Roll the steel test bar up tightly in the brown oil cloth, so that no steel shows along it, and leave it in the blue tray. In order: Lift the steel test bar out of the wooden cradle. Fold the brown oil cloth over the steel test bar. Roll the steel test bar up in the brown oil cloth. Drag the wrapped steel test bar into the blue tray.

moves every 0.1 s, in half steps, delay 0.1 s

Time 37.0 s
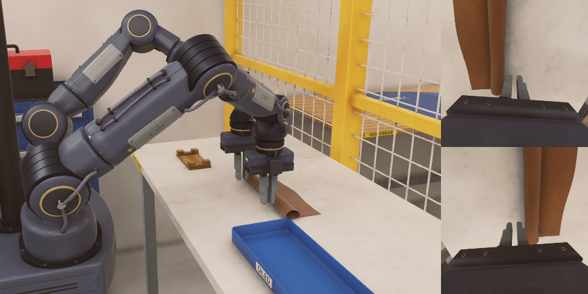C518 R527634538500600500594500534010e492541476 L513634579500600500406500466009e446536591

R521504507 L521504507
R523486507 L523486507
R523476507 L523476507
R523478507 L523478507
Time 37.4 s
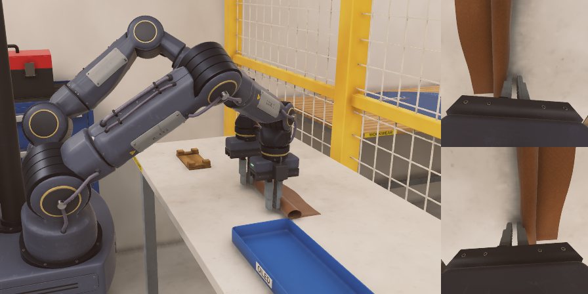C518 R531636539500600500594500534010e494544478 L517636580500600500406500466009e449539590

R527484508 L526486510
R532490512 L532490512
R539494515 L539494515
R549498518 L549498518
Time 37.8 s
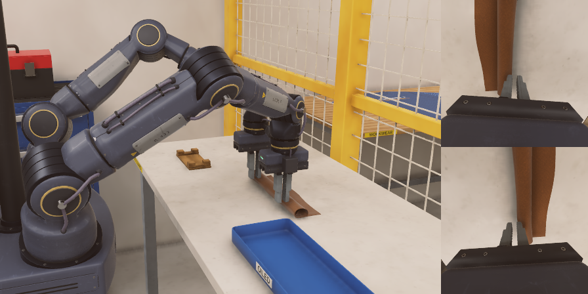C518 R538632542500600500594500534010e496548482 L524632582500600500406500466009e453543590

R555502517 L553502519
R555502517 L555502519
R555504519 L555502519
R549500518 L549500518
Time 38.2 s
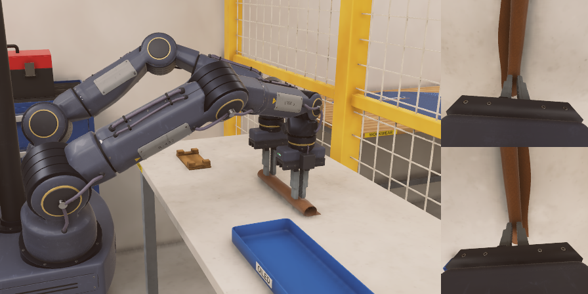C518 R549632545499600500594500533010e498555488 L534632586500600500406500466009e459551588

R534490511 L534490513
R515478505501500498540 L514476509
R492470506501500498540 L481454519
R475472513501500498540 L453440537
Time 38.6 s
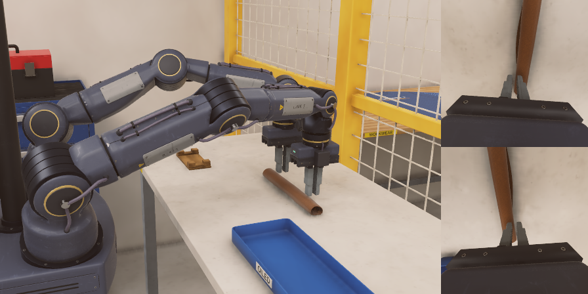C518 R556630548499600500594501534010e499562495 L542630589499600500406499466009e464559586

R466482529500500500540 L431442552
R467488544500500500530 L423450558
R471496560 L420458561
R473498565 L418462560
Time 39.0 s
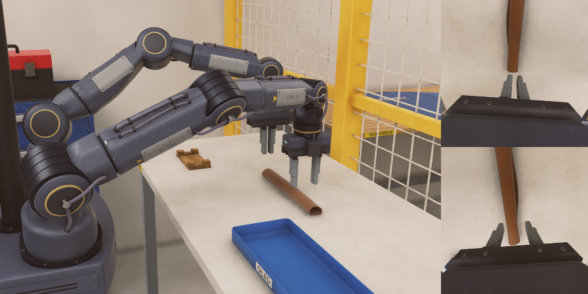C518 R551626554500600500594500534051e496559497 L529619599500600500406500466009e452544594

R475500559 L418464560
R479498548 L421464559
R486500525 L432470548
R494500506 L450478532
